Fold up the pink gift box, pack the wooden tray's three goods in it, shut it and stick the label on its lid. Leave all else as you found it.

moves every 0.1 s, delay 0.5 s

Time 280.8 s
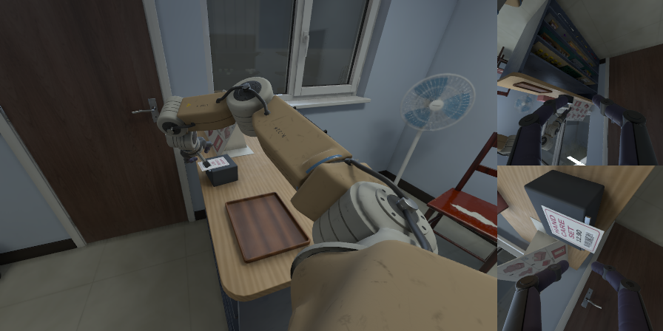C531 R454589420498564577420545460034t500474646i500525647e503525350 L375590267532559574406516528038t500527646i500473647e389542171 E440530

R512501504
R512499504
R508498502
hold
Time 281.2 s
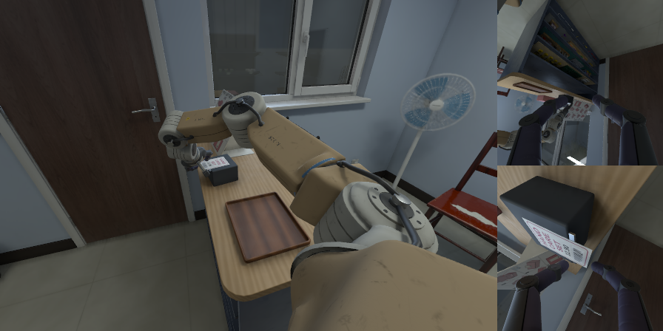C531 R453599421500564577420545462034t500474646i500525647e501533351 L375590267532559574406516528038t500527646i500473647e390542170 E440530

hold
hold
R500497498t500505500i500495500
R499495498
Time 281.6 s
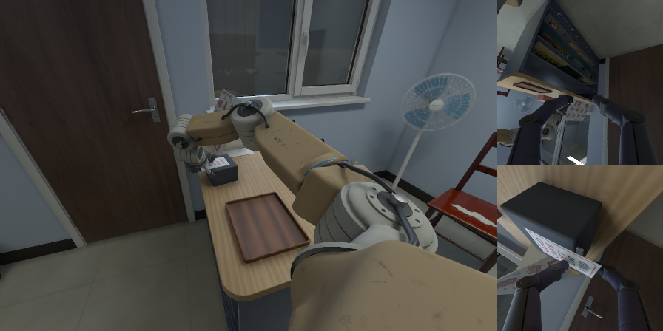C531 R457601423499564577419545462034t500474646i500525647e505535353 L375589267532559574405516528038t500527646i500473647e389542171 E440530

R498494497t500506500i500495500
R498495497t500505500i500494500
R498495497t500505500i500495500
R499495497t500505500i500494500
R499495497t500505500i500494500
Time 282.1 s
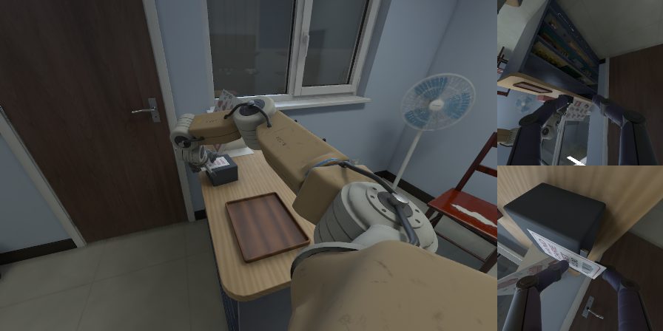C531 R458601423499564577420545461033t500475646i500525647e506535354 L375590267532559574406516528038t500527646i500473647e389542171 E440530

R499495498t500505500i500494500
R499495498t500505500i500494500
R500496498t500505500i500494500
R501497498t500505500i500494500
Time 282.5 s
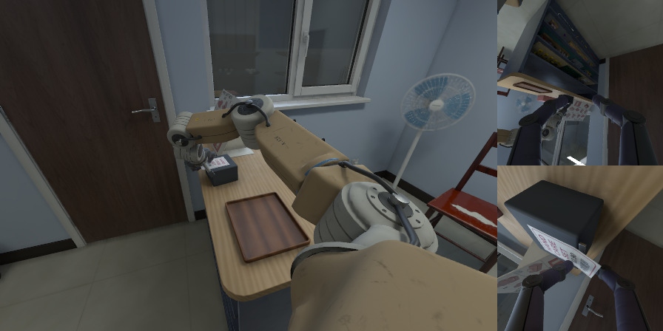C531 R457600423499564577419545461019t500482646i500518647e505534353 L375590267532559574405516528038t500527646i500473647e389542171 E440530

R501497498t500505500i500494500
Rt500503499i500495498
R502496499t500507497i500490495
R503489500t500509495i500486492
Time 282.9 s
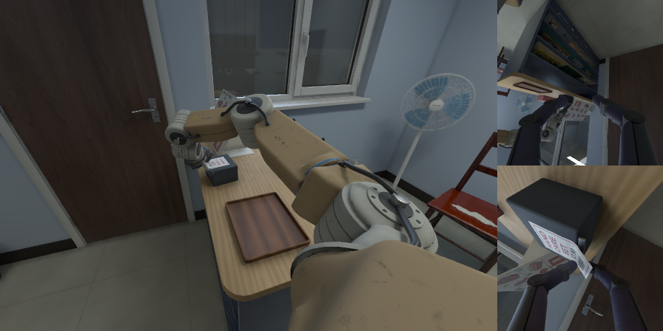C531 R456598423499564577419545461007t500488646i500512647e504533353 L375590267532559574405516528038t500527646i500473647e389542171 E440530

R505480500t500509495
R507474501t500511495i500486493
R509470502
R511465503t500507497i500492497
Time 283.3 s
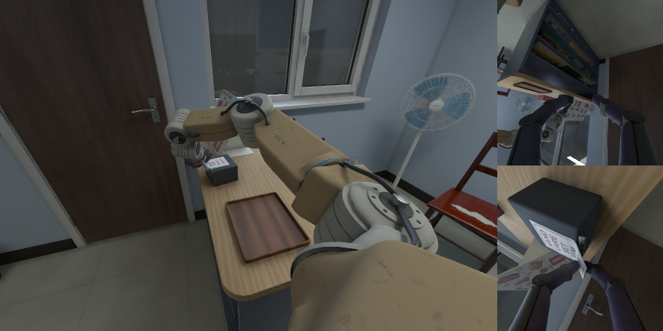C531 R456598422499564577419545462000t500492647i500508648e504533353 L375590267532559574405516528038t500527646i500473647e389542171 E440530

R512461504t500505498i500494498
R512460504
R511463503
R508475502
